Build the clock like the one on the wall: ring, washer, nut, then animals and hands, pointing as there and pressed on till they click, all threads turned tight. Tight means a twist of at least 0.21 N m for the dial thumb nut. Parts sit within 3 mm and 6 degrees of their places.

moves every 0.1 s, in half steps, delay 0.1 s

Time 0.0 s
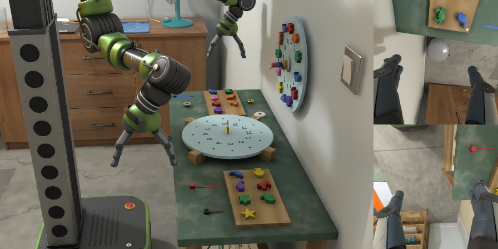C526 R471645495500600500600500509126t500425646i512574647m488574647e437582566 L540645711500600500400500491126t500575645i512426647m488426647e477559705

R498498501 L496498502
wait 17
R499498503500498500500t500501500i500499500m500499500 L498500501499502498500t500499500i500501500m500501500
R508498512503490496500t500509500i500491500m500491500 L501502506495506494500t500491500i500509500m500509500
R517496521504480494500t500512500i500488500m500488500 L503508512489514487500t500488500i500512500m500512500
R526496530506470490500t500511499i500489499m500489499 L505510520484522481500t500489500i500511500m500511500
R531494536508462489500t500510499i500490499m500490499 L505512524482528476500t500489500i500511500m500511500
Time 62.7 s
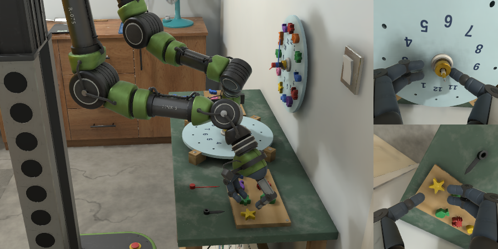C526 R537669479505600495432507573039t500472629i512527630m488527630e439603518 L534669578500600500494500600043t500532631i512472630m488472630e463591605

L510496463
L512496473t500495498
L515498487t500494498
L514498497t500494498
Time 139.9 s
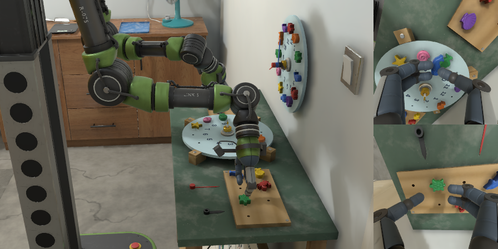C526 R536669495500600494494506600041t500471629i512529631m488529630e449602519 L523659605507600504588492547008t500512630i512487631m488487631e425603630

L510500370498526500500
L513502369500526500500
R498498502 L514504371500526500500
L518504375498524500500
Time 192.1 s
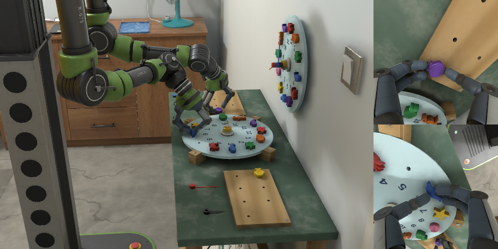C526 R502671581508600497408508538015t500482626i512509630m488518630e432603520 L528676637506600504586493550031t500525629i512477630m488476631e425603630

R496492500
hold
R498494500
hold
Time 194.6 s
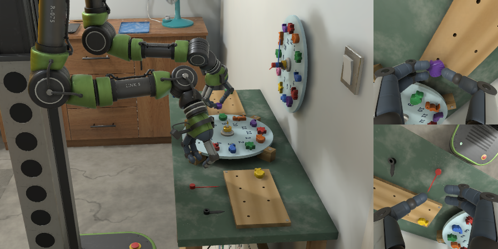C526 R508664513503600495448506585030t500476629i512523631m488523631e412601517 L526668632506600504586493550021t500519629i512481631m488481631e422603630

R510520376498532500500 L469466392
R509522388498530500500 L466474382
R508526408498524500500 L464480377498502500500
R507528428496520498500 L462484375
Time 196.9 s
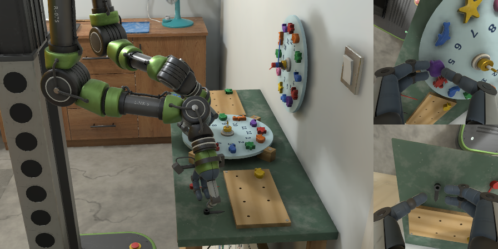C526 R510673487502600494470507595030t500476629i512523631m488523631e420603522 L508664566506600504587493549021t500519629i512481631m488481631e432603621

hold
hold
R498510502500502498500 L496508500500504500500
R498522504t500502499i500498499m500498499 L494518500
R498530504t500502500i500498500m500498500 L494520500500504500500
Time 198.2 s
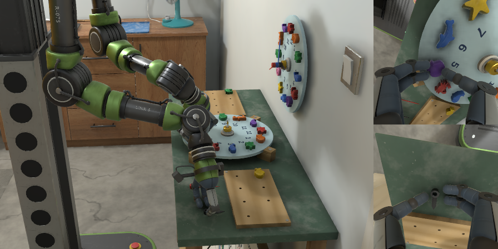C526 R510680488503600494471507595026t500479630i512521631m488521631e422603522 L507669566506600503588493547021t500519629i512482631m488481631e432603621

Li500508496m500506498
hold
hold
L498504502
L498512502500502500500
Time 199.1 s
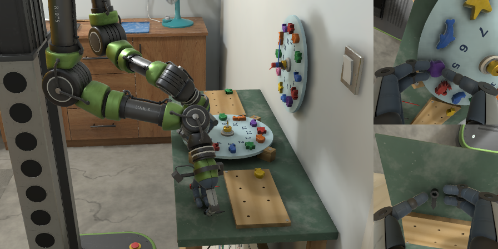C526 R510680488503600494471507595026t500478630i512521631m488521631e422603522 L507670566507600503589492546021t500520628i512482629m488482630e432602621

L498536502
L498532502
L498520502
L498508502
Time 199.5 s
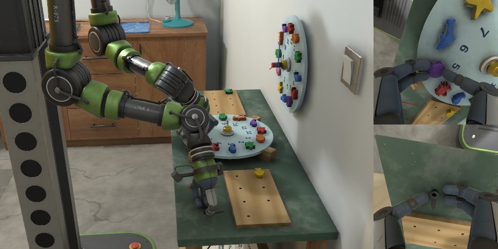C526 R510680488503600493471507595026t500478630i512521631m488521631e422603522 L507671566508600503588492546021t500520627i512482629m488481630e432602621

L498500502
L498494502
L498492500
L498492500
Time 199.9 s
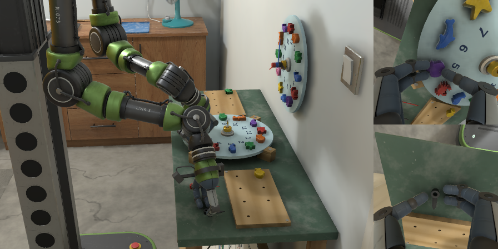C526 R511680487503600494471507595026t500478630i512521631m488521631e422603522 L507670566507600503588493546021t500519628i512481631m488481631e432603621

hold
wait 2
Rt500504500i500496500m500496500 L498496500500500500500t500493497i500506497m500506497
Rt500505500i500495500m500495500 L498498500t500498499i500502499m500502499
Rt500505500i500495500m500495500 Lt500501500i500499500m500499500
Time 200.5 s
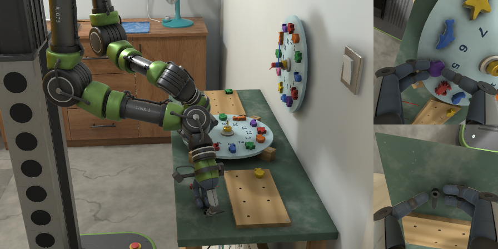C526 R510680487503600494471507595025t500479630i512520631m488520631e422603522 L507670566506600503589493546020t500519629i512482632m488481632e432603621

Rt500505500i500495500m500495500 L498496502t500502500i500498500m500497500
Rt500505500i500495500m500495500 L498484506t500504500i500496500m500496500
Rt500505500i500495500m500495500 L495472514500498500500t500505500i500494500m500495500
Rt500505500i500495500m500495500 L489468539500490500500i500496499m500497499
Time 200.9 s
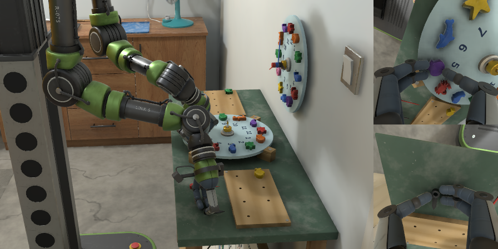C526 R510680487503600494471507595010t500486630i512513631m488513631e422603522 L507668566506600503589493546026t500522629i512479632m488478632e432603622

Rt500505500i500495500m500495500 L483474571500484500500
Rt500500499i500500499m500495500 L479482601500478500500
Rt500499499i500500499m500497499 L476486621500474500500
Rt500503498i500497498m500498498 L476490631500472500500
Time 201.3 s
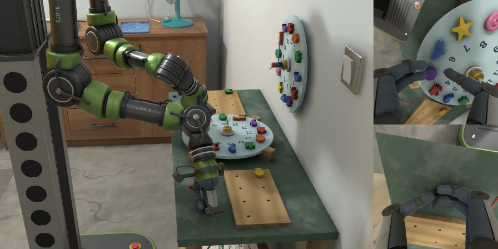C526 R510680487503600494471507595005t500489630i512511632m488510632e422603522 L505664576506600503585493553031t500525629i512476631m488476631e427603627

Rt500505498 L473494633502470500500
R498498500t500504499m500500499 L473496633502470500500
R498496500 L473498633502470500500
Rm500499499 L473498635502470500500
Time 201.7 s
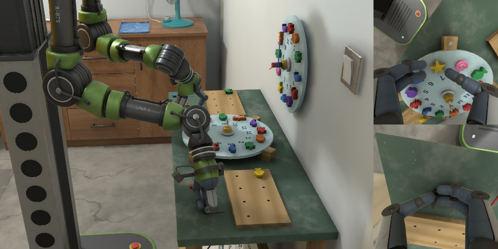C526 R510680487503600494471507595002t500490628i512511631m488509630e422603522 L501663599505600504574493567032t500525629i512476631m488476631e416603636

R498494502t500502499 L471500634502470500500
R498486502 L471500632502470498500
R500474504m500499500 L473502633502470498500
R501456512 L473504633502470498500
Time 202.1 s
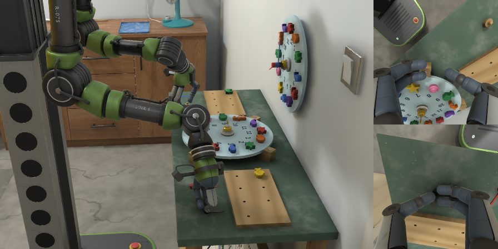C526 R510679488503600494471507595002t500490629i512511631m488509630e421603522 L497663622504600505561494579032t500525629i512476631m488476631e404601639

R504442526 L473506635502470500500
R511434553 L473508635502470500500
R517432579500502502500 L475510633502470500500
R521440602 L475514633502470500500
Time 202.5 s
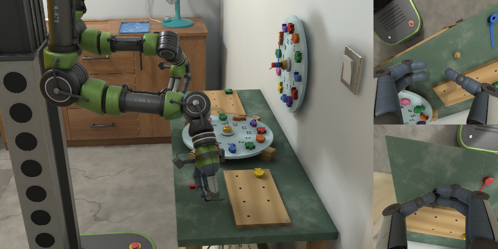C526 R512669493503600493471507595002t500490629i512511631m488509630e420603521 L492664648503600505544494590032t500525629i512476631m488476631e397599629

R527448614500504500500t500503498 L477516631502472500500
R528458622 L478518623502474500500
R528464626 L481520609502476498500
R528472628502502502500i500497498 L484524591502480498500
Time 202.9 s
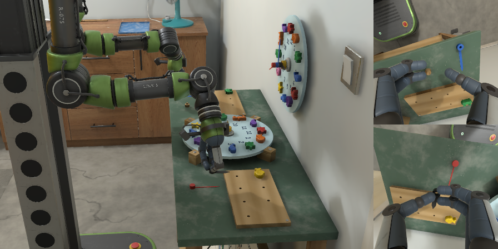C526 R516661510503600493473508596002t500491629i512511631m488509630e424603519 L488666667502600505530494595032t500525629i512476631m488476631e400600623

R528476628 L487526573502484500500
R530480630502504500500 L491528550502490500500
R530484630 L494526528502494500500
R530486630502504500500 L497518512
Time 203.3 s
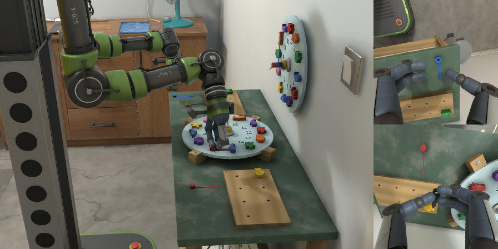C526 R521656535502600493474508596002t500491629i512511631m488509630e438603523 L486671682501600506519494598032t500525629i512476631m488476631e407601621

R528490630
R526492628
R526494626502502500500
R525496616
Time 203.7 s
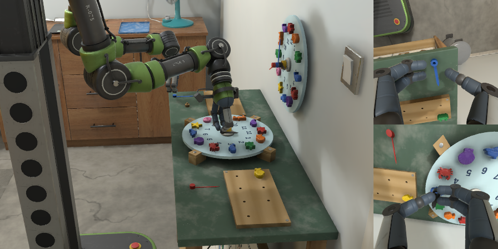C526 R526655555502600493476507597002t500491629i512511631m488509630e447601530 L486673683502600507519493598032t500525629i512476631m488476631e407601621

R523500606500504500500
R518504587
R515506571
R509508549
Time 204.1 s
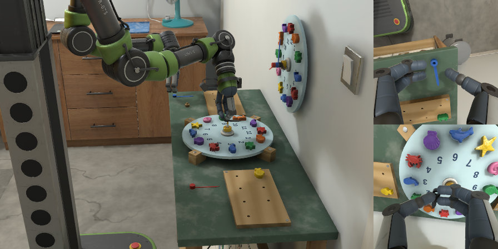C526 R530655574502600492477508597002t500491629i512511631m488509630e458597541 L486673683501600507519493598032t500525629i512476631m488476631e407601621

R506510532
R501510514502500500500
hold
hold
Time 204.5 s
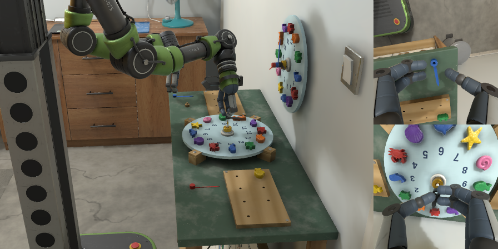C526 R532657582502600493478508597002t500491629i512511631m488509630e462594546 L486673683502600507519493598032t500525629i512476631m488476631e407601621

L498498498
R498498498
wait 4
R498500496
L500498496
hold
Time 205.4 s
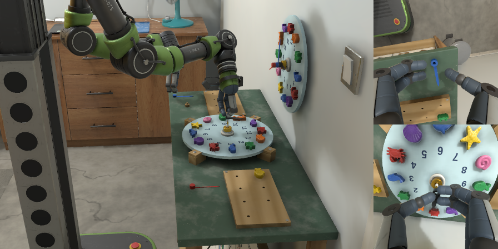C526 R532657581502600493478507597002t500491629i512511631m488509630e462594546 L485673683502600507519493598032t500525629i512476631m488476631e407601621

hold
hold
R498498498500508500500 Lt500497500i500503500m500503500
R498498498500516500500 Lt500498499i500502499m500502499
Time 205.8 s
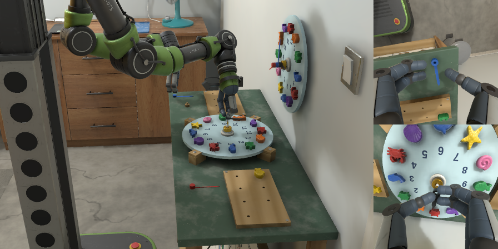C526 R532657581502600493478507597002t500491629i512511631m488509630e462594546 L486673682502600507519493598032t500525629i512476631m488476631e407601621

R500498496500520500500 Lt500498500i500503500m500502500
R498500496500520500500 Lt500498499i500502499m500502499
R498504496500514500500 Lt500501500i500500501m500500501
R498508498 Lt500500501i500500501m500501500
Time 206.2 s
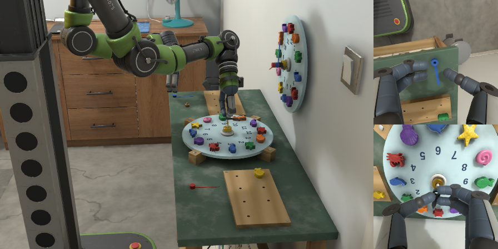C526 R532657581501600493490507599002t500491629i512511631m488509630e464593547 L486673682502600507519493598026t500522629i512479630m488479630e407601621

R498510498 Lt500500501
R500512500i500497499 Li500501500
R498516498
R498520498 L498502500
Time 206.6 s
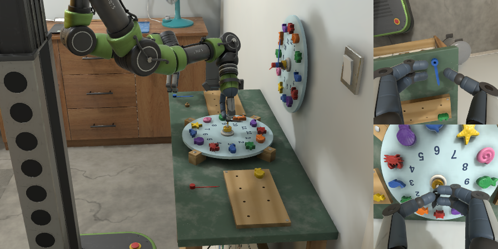C526 R532659581501600493491507599002t500491629i512511631m488509630e464593548 L486673682502600507519493598026t500522630i512479631m488479631e407601621

R498522498 L498512498
R498520498 L498522498
R498516498 L498528496
R498512498502502498500 L498528498
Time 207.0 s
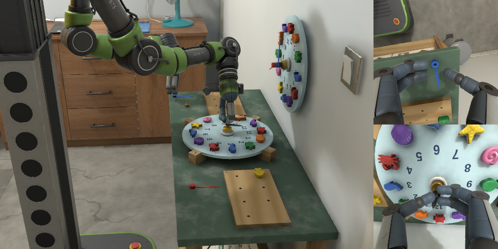C526 R532663581500600493490507599002t500491629i512511631m488508630e465593548 L486676682501600507519493598026t500522630i512479631m488479631e408601621

R498506498500510498500i500497499 L498524498
R498502498500520500500 L500516498
R498500498500526500500t500502499 L500508498
R498500498500526500500
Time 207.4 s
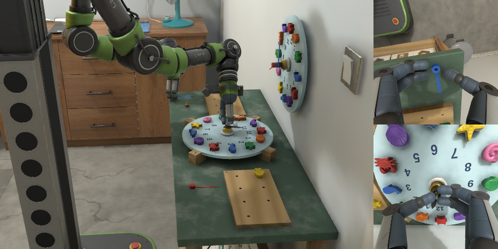C526 R532664581500600493498507600002t500491628i512511632m488509630e465592548 L486680682501600507519493598026t500522630i512479631m488479631e408602622

R498500498500518500500
hold
hold
hold
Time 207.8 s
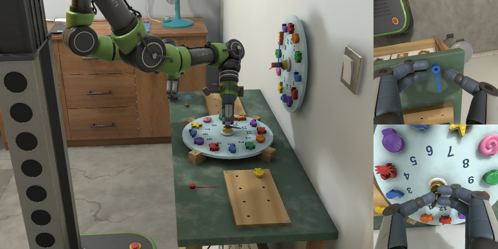C526 R532664581500600493508507599002t500491628i512511632m488509630e468591549 L486680682502600507519493598026t500522630i512479631m488479631e408602622

hold
Rt500501500i500499500
Rt500499500i500501500m500501500
Rt500498500i500502500m500503500
Rt500496500i500504500m500504500
Rt500495500i500505500m500505500
Rt500490500i500508499m500510500
Rt500491501
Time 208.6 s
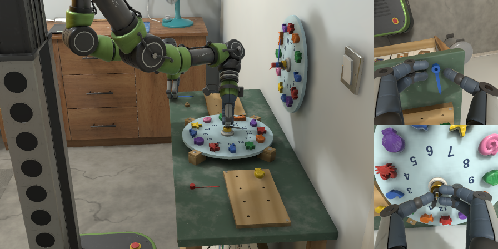C526 R532664581499600493508507599009t500487628i512515632m488512630e468591549 L486680682502600507519493598026t500522630i512479631m488479631e408602622

hold
Rt500497501
hold
R498496498
